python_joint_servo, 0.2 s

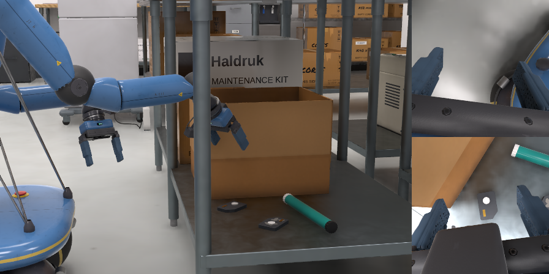R joints -17 29 64 17 -58 -28, 690 31 434, 48 41 -78, 65 -76 0, 94. L joints 21 -22 114 28 -89 100, 332 199 356, 21 -42 -88, -87 -50 3, 94. Torso joints 264. Camera 385 -1610 800, 14 97 -21, 99 -14 -1
right.servo_j([-0.300, 0.506, 1.116, 0.301, -1.007, -0.494])
right.gripper.move(0.094)
left.servo_j([0.361, -0.380, 1.989, 0.489, -1.555, 1.746])
left.gripper.move(0.094)
torso.move(0.264)

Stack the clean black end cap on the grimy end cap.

right.servo_j([-0.300, 0.505, 1.134, 0.297, -1.023, -0.488])
left.servo_j([0.361, -0.381, 2.008, 0.488, -1.571, 1.755])
torso.move(0.239)
